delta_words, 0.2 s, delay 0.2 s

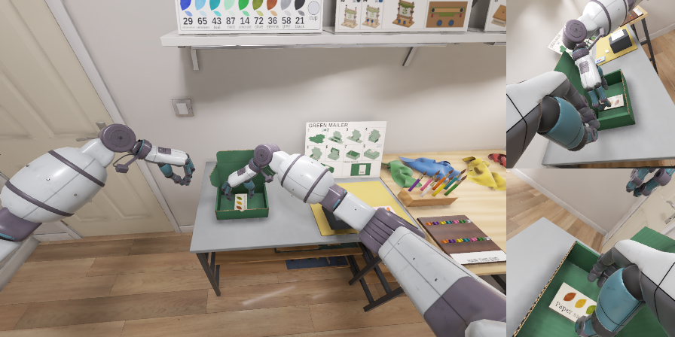R -59 656 534, 0 100 1, -100 0 -5, 67, tips 21 14 153, 30 101 154, 6 102 154. L -263 506 485, 8 100 3, -92 9 -39, 0, tips 21 -50 153, 30 -65 155, 6 -63 154. Base. Camera 1525, 0 67 74, 100 0 0

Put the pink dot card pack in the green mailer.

R right 40 up 60 near 3 cw 5 open 1t500500500i500500500m500500500 L right 0t501497500i500502499m500500500 B500500500
